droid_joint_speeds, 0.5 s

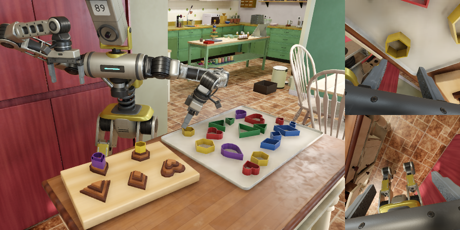R joints 127 36 -90 111 -54 99 -102, 325 -106 253, 0 0 -100, 0 -100 0, 110. L joints 123 112 -113 125 109 -97 105, 248 367 70, -2 -42 -91, 100 -5 1, 60. Torso joints 400. Base. Camera 1271 460 546, -91 -13 -40, -15 99 1

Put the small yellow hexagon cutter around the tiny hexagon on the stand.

[0.00, 0.00, 0.00, 0.00, 0.00, 0.00, 0.00, 0.00, -0.03, 0.13, 0.01, -0.01, -0.03, -0.02, -0.07, 0.45, -0.001, 0.000, 0.000, 0.000]
